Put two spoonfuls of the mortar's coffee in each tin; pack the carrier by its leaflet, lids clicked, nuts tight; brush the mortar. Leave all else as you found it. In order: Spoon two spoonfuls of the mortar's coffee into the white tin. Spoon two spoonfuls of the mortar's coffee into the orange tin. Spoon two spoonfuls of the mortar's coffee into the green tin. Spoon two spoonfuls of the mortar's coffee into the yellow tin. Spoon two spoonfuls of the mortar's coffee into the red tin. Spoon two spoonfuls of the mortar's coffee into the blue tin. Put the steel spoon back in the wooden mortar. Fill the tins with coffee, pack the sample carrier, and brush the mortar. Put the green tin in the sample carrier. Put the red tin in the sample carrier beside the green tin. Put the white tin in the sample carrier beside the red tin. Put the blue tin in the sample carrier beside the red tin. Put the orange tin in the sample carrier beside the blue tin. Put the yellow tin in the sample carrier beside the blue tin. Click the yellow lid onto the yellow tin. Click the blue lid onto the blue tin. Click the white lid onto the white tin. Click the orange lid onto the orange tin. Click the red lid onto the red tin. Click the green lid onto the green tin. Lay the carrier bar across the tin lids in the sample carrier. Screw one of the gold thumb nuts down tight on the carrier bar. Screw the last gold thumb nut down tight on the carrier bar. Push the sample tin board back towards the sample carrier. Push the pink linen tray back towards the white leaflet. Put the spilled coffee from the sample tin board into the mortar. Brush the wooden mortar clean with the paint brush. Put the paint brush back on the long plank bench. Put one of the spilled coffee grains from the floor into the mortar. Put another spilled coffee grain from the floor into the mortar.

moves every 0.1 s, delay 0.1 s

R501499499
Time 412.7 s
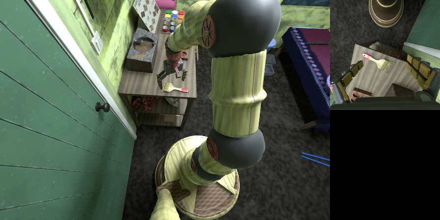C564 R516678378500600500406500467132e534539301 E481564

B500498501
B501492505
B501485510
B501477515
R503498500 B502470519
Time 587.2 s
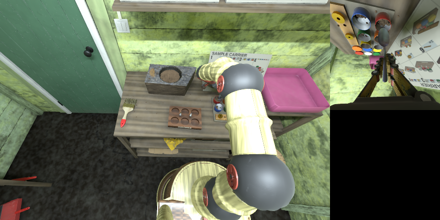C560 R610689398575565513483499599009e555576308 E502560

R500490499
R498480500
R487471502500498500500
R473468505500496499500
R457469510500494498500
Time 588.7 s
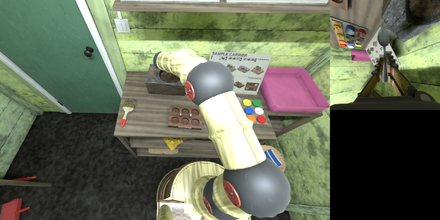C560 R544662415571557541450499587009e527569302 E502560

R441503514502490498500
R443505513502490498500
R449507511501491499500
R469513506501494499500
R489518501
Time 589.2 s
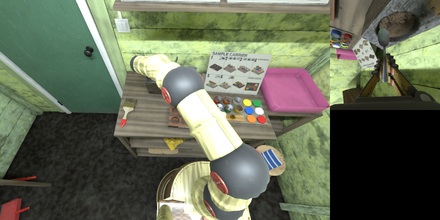C560 R514665423566553553437500578009e515577306 E502560

R502517501
R505512504
R505511506
R504510507
R503509508
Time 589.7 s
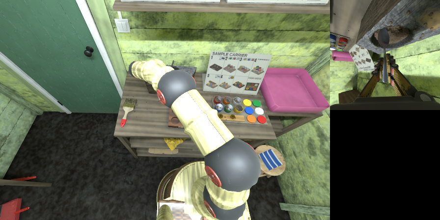C560 R514674425565553554436500577009e513583310 E502560

R504508508
R505503509
R506498510
R506490511
R505485509
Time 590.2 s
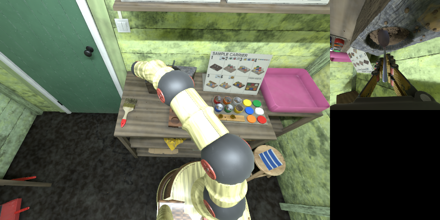C560 R516677431565553554436500577009e514586313 E502560

R501478504500503501500
R497473498500507500500
R489476488500516500500
R482484479500523500500
R483497480500521499500
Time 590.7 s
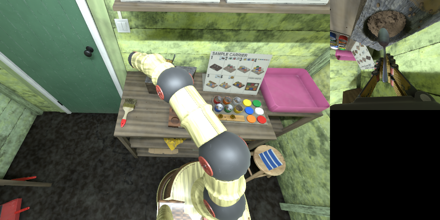C560 R513666430573554543450499587009e508588317 E502560

R489508485500514499500
R498513492500507499500
R503513498
R505512502
R506511505
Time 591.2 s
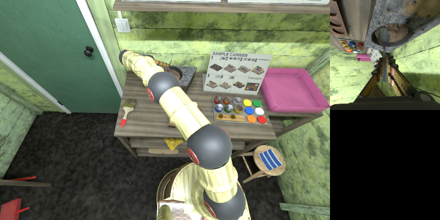C560 R510671426580553529466500594009e505596321 E502560

R506510506
R507509506
R508507506
R509503507
R509498508
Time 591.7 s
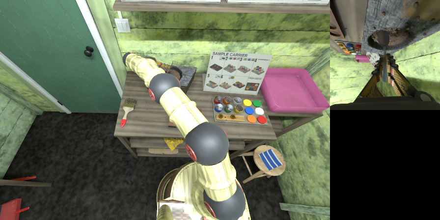C560 R513677430580553529466500594009e506600324 E502560

R509494509
R509483507
R509474506
R514475512499497503500
R523485519498494505500
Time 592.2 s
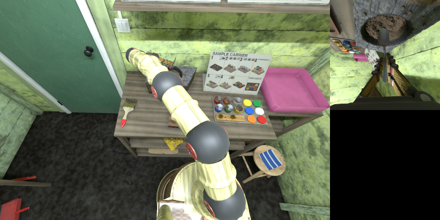C560 R517671434580553529466500594009e508598325 E502560

R531492526498492507500
R532496528497491507500
R528499525498492505500
R520502518500493503500
R507504507501495500500
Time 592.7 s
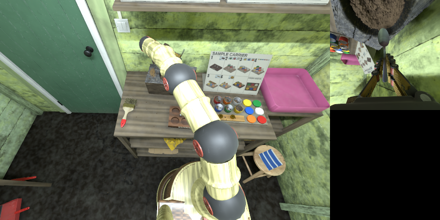C560 R532668448569563536453500588009e520593328 E502560

R496505497
R491506493501500499500
R491505493
R492505493
R493505493
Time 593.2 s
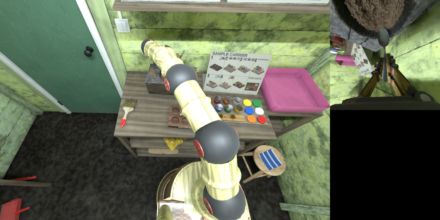C560 R529672448568561539450500587009e518594327 E502560

R493504493
R492504493
R491504493
R492505494499500501500
R499507498495500507500
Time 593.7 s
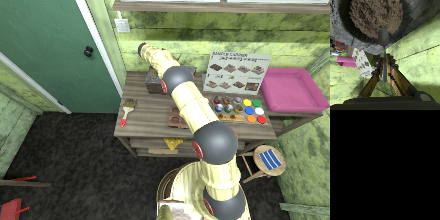C560 R525675445568561539450499587009e516595326 E502560

R507509502491500515500
R512510505489500521500
R514511505487500524500
R511512505487500524500
R507512504488500522500
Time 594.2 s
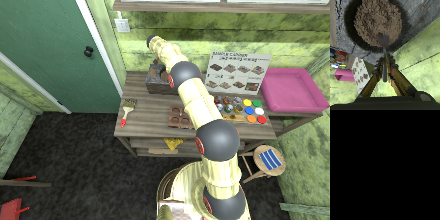C560 R528682447545586525451501587009e527593333 E502560

R500507499493500514500
R495501495498500507500
R495497494500500502500
hold
R501498499
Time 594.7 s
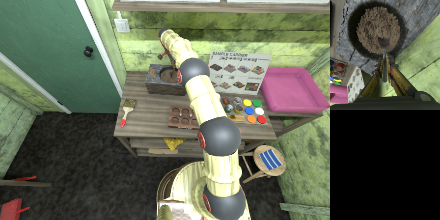C560 R527686447529594517451500587009e530593335 E502560

hold
hold
hold
R502497497
hold
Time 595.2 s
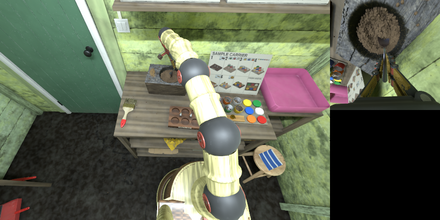C560 R527686446529594517451500587009e530593334 E502560

hold
hold
R504504501494500510500
R508508502488500520500
R513505504486500524500
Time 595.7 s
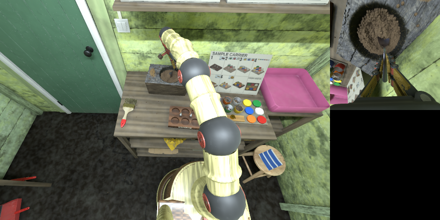C560 R528687447520597511451500587009e536598340 E502560

R513499502487501524500
R513494495489505524500
R514494489490511524500
R514491484491514524500
R512490481491514525500
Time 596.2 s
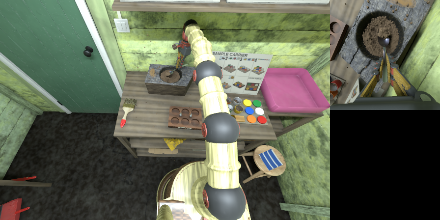C560 R534687446476597491461499592009e553607346 E502560

R508487480491512526500
R505487479492511526500
R504488478494509522500
R505488476496507515500
R506491473498504504500
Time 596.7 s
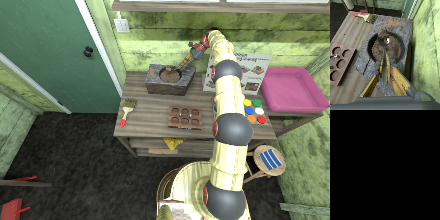C560 R537682435436576489481499598009e566599340 E502560

R507494471500501495500
R506496474501499491500
R505497480501499492500
R503498489
R501498496
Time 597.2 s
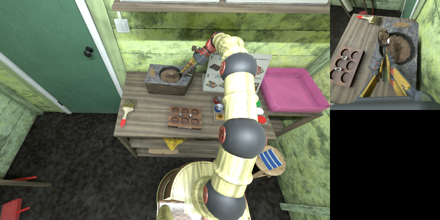C560 R540680424442581491484499599009e565585333 E502560

hold
hold
hold
R506497496500500499500
R511497495500500497500
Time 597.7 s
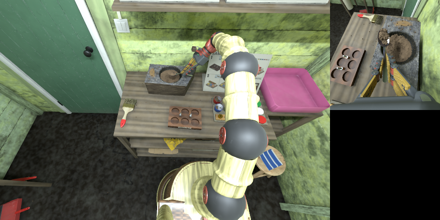C560 R540680423442581490483500599009e565585332 E502560

R517497493501500496500
R521497492501500495500
R519497492501500496500
R513497494500500497500
R507498497500500498500
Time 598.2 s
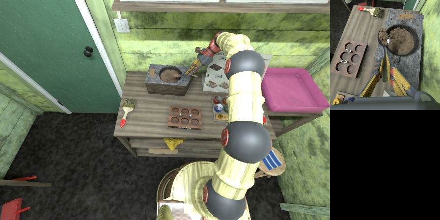C560 R548680420448585491483500599009e567582329 E502560

Re499513501
hold
Re499511502
R500497498
hold
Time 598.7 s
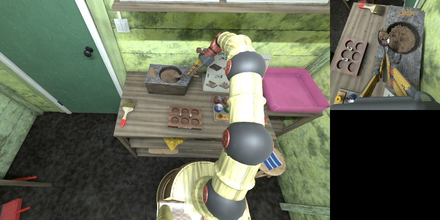C560 R550680420449586491483500599009e567582328 E502560

hold
hold
R500499499
R500499499
hold
R500498499
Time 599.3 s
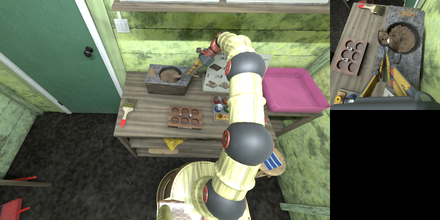C560 R550680420449586491483500599009e567582328 E502560

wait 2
R506500496500500499500
R514501494
R528503489501500498500
R541506485501500497500
R551508481501500497500
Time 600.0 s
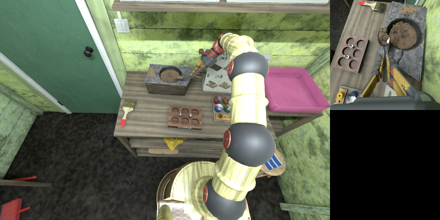C560 R558682417451587492483500599009e572581326 E502560

R557511479500500496500
R558514479500500495500
R557516479500500495500
R556519480501500495500
R556522480501500495500
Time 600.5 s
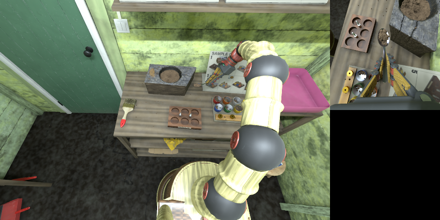C560 R589690406457590493484500599009e584582322 E502560

R555525480500500495500
R553526481501500496500
R547524483501499496500
R539520485500500496500
R526513489500500496500
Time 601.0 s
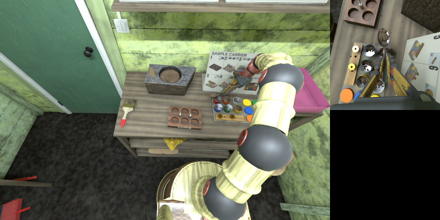C560 R616704396463593494483500599009e596589320 E502560

R515508493
R506502497
Re500510500
hold
hold
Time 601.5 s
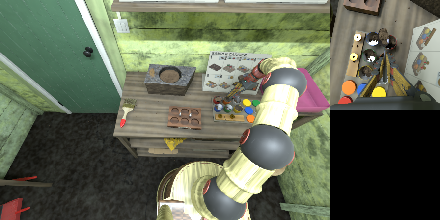C560 R623707394466594494483500599009e598590319 E502560

hold
hold
R498498499
hold
hold
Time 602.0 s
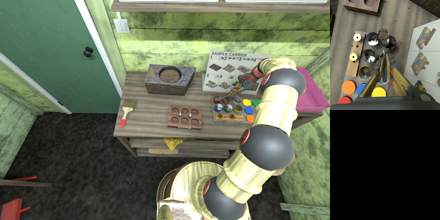C560 R623707394466594494483500599009e598591319 E502560

hold
R501498493501500498500
R503498486501500497500
R505498480501500495500
R507498477501500493500
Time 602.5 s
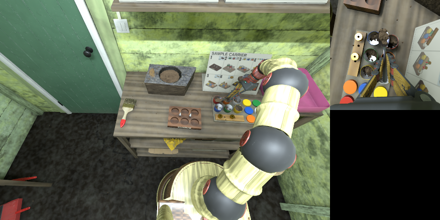C560 R623707391468595495483500599009e597588317 E502560

R505498480502500490500
R502497485502500488500
R497495491502500485500
R494494496502500483500
R492492498503500482500
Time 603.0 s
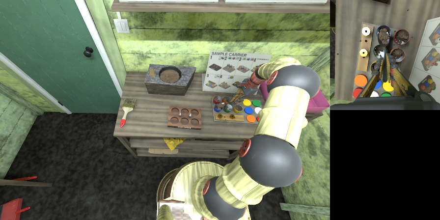C560 R625707383490600499484499599009e587575308 E502560

R491491499503500482500
R490489498503500482500
R489488498503500482500
R489488498503500482500
R489488498503500483500
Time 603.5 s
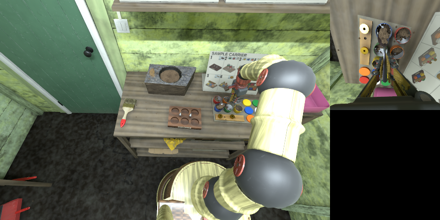C560 R621702382524597505483499599009e573568302 E502560

R488488498503500483500
R488488498502500483500
R488489497502500483500
R488489497503501484500
R489489497503501485500
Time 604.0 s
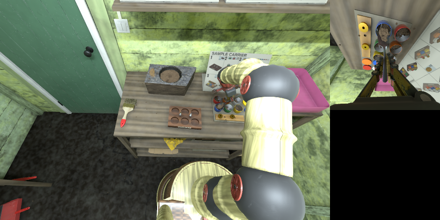C560 R615697382553584509483500599009e562569297 E502560

R490489498502500486500
R491488498502500487500
R492488498502500489500
R493489498502500491500
R495491498501500492500
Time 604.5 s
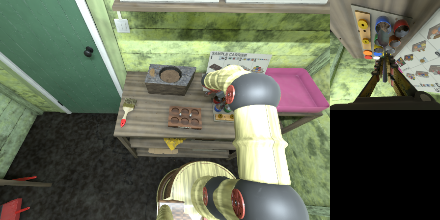C560 R610691381571569513483499599009e555572295 E502560

R498495498
hold
R501498499
hold
R500498498501500500500
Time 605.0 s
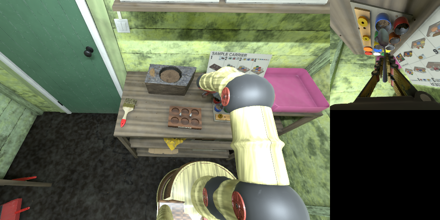C560 R609689381575565513483500599009e554572295 E502560

hold
R500494497502500500500
R500487495504500500500
R494478496506499499500
R483471501507498499500
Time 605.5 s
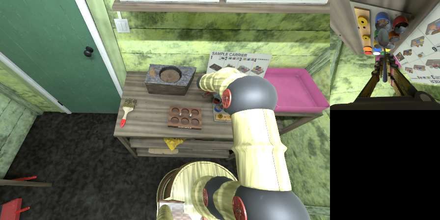C560 R608686380575564516483495598009e553569290 E502560

R469470511505497499500
R456474522502495499500
R449478529500494498500
R447479531500493498500
R447479530500493499500
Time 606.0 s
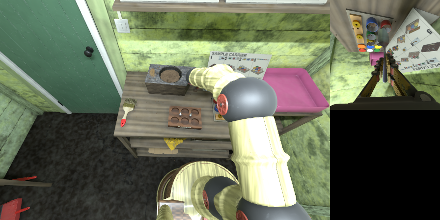C560 R587672390575560527474490596009e545566290 E502560

R448479529501492499500
R448482529501492499500
R447485530500493499500
R446489531500493499500
R447492531501492499500
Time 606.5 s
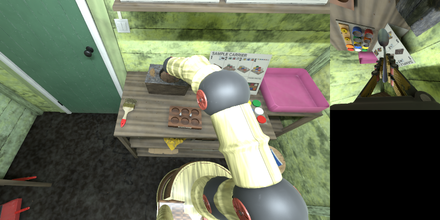C560 R558663407573558536462491592009e533569297 E502560

R447494530501492499500
R446496530501492499500
R446499531501492499500
R446502531501492499500
R445503531501492499500
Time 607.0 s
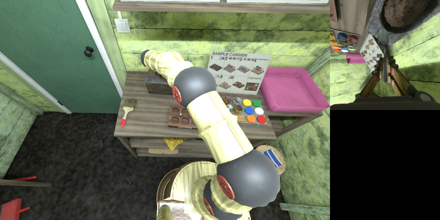C560 R528662425569556546449492586009e520578308 E502560

R445503531501491499500
R455506526501492499500
R471512516501495500500
R487515507501497500500
R499515502
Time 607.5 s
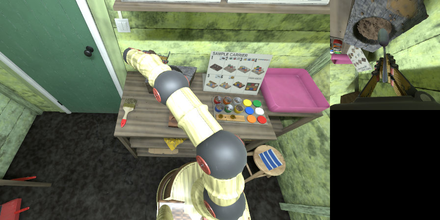C560 R505667438565555553440493580009e510590315 E502560

R506514498
R509512497
R510510498
R510509498
R511508497
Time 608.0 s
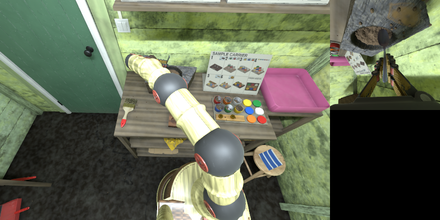C560 R507674438564555554440492579009e510592316 E502560

R512504496
R514499496
R515495496
R514487497
R510475497
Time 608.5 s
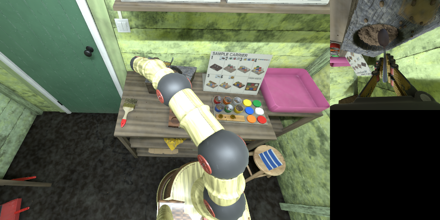C560 R514676437564555554439492579009e514590315 E502560

R505471490500495500500
R501477479500486500500
R500484470500481500500
R499491468500480500500
R498499472499483500500
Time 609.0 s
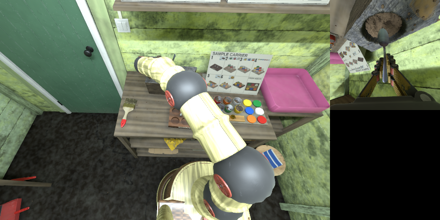C560 R515665428551554567423492564009e524573297 E502560

R498511485499490500500
R500517497
R502518505
R503512506
R504508505
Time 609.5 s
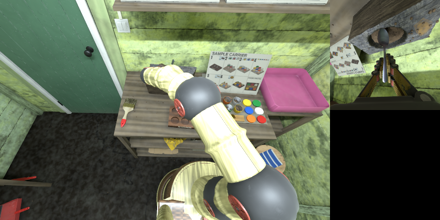C560 R514672424542555572416493554009e525575296 E502560

R505508505
R505507507
R505506510
R505501511
R505495511
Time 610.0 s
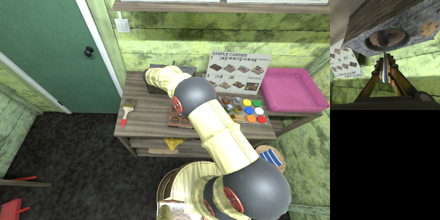C560 R516677428542555573416493554009e524578300 E502560

R505485510
R506477508500501501500
R512476508499506503500
R520480511497512505500
R529488516495520507500
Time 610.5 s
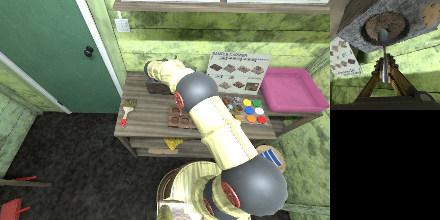C560 R520669435545557569420491559009e526576304 E502560

R532496517495523508500
R522506510497517505500
R510512503500508500500
R500511497502503498500
R495510495502501498500
